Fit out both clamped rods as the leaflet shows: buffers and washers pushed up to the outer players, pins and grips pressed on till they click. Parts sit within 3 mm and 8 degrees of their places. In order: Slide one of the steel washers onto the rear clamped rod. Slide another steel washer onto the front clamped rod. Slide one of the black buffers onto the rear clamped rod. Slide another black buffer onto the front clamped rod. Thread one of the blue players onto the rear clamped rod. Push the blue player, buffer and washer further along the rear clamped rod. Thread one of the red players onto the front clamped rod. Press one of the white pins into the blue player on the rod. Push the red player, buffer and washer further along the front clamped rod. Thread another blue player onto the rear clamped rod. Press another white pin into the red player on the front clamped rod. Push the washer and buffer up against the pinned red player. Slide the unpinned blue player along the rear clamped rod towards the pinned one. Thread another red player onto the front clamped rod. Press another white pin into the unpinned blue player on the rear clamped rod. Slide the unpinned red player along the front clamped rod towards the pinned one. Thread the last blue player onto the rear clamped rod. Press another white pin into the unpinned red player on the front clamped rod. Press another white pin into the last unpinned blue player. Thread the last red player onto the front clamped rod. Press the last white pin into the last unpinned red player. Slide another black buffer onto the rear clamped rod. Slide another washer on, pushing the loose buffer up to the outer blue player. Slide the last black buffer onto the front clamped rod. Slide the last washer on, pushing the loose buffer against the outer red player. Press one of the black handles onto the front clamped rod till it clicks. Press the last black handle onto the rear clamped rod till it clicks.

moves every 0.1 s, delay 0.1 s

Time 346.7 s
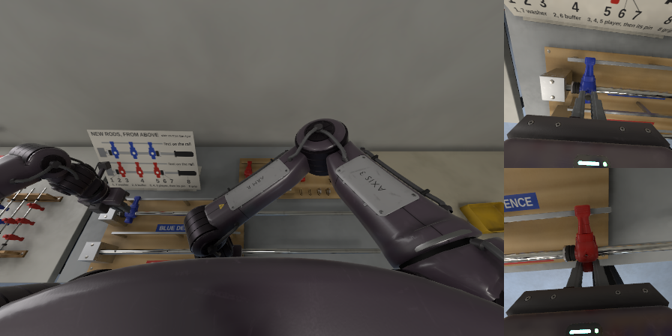C556 R483660267500600497600500501019e540565308 L391649306500600500600500501010e374551240 E500556

L502501499
L502501499
L501502499
L501505499
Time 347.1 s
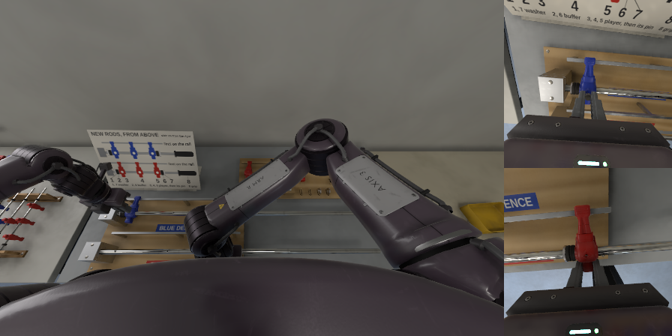C556 R483660267500600497600500501019e540565308 L391650306500600500600500501010e374551241 E500556

L501507498
L501508498
L501509498
L501510499
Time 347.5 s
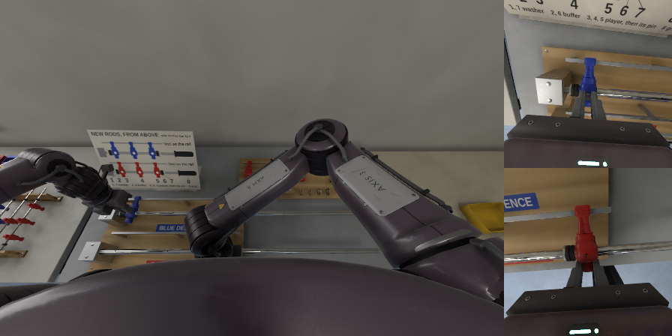C556 R483660267500600497600500501019e540566308 L391653306500600501600500501010e374551242 E500556

L501511499
R500499499500500499500 L501508498
hold
hold
